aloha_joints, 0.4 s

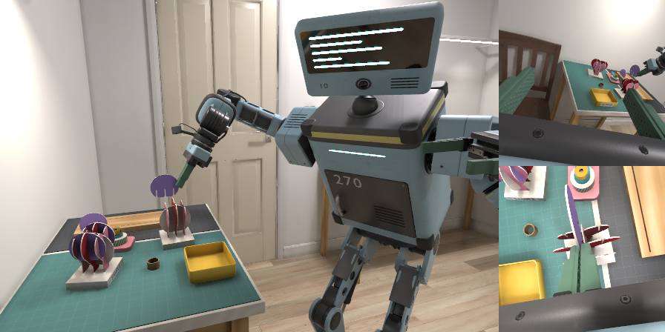R joints -11 122 47 119 -102 71 81, 542 -353 980, 49 -21 -85, -39 -92 0, 1. L joints 36 49 38 144 -87 61 6, 410 286 1117, 74 -67 -7, -66 -74 10, 110. Torso joints 345. Base. Camera 992 419 1205, -67 -71 -20, -72 69 -1
[0.624, 0.848, 0.665, 2.510, -1.512, 1.068, 0.102, 1.00, -0.195, 2.135, 0.813, 2.069, -1.781, 1.239, 1.412, 0.01, 0.345, 0.000, 0.000, 0.000]

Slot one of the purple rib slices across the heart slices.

[0.624, 0.847, 0.667, 2.510, -1.510, 1.069, 0.101, 1.00, -0.215, 2.208, 0.828, 2.125, -1.781, 1.233, 1.532, 0.00, 0.345, 0.000, 0.000, 0.000]
